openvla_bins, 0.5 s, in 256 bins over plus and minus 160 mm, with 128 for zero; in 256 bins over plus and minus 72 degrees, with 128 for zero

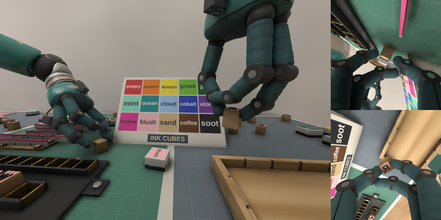R 83 -4 157, -1 98 19, 41 18 -89, 0, tips 0 -14 145, 12 15 146, -12 -11 127. L -135 51 240, 68 67 -30, 24 18 95, 7, tips 0 21 146, 12 -20 147, -12 13 126. Base. Camera 126, 0 -98 -19

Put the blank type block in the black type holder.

128 128 128 128 128 128 0 128 128 128 128 128 128 128 128 128 109 109 136 128 128 128 14 128 128 128 128 128 128 128 128 128 128 128 128
